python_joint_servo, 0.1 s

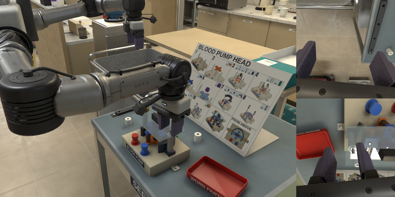R joints 112 83 -115 101 91 -87 -4, 431 -537 156, 1 -1 -100, -36 93 -1, 37. L joints 97 14 -84 89 96 -98 75, 519 -8 250, 0 0 -100, 0 -100 0, 94. Torso joints 324. Base. Camera 155 -1045 563, 33 81 -48, 92 -38 -1
right.servo_j([1.953, 1.457, -2.000, 1.769, 1.596, -1.510, -0.067])
right.gripper.move(0.037)
left.servo_j([1.686, 0.248, -1.471, 1.548, 1.682, -1.702, 1.314])
left.gripper.move(0.094)
torso.move(0.324)
base.move(0.000, 0.000, 0.000)

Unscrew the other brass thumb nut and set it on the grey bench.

right.servo_j([1.987, 1.430, -2.016, 1.870, 1.615, -1.527, 0.222])
left.servo_j([1.683, 0.248, -1.468, 1.550, 1.679, -1.703, 1.315])
